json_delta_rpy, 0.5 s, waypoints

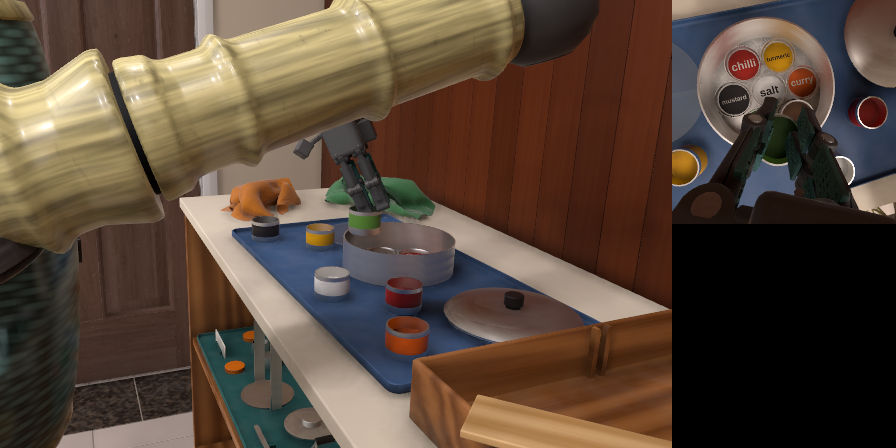R 686 87 130, 32 -27 -91, -62 -78 1, 24. Camera 67 -747 386, 53 80 -28, 84 -54 3

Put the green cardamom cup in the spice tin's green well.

{"arm": {"position": {"x": 16.7, "y": 20.9, "z": -9.1}, "rotation": {"roll": 0.1, "pitch": -0.3, "yaw": -1.7}}}
